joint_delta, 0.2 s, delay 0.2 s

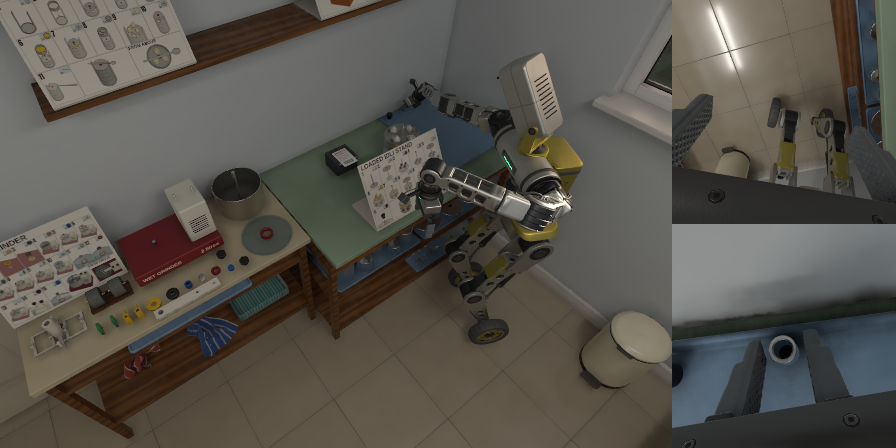R joints 66 59 128 29 -69 -42 129, 259 -867 834, 34 -52 -79, -84 -54 0, 32. L joints 132 34 -117 74 -58 99 -146, 490 231 1166, 0 0 -100, 0 -100 0, 110. Torso joints 402. Base. Camera 839 1038 2154, -6 -64 -76, -99 12 -3

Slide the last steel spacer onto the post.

R508494494511501503493468 B500500500
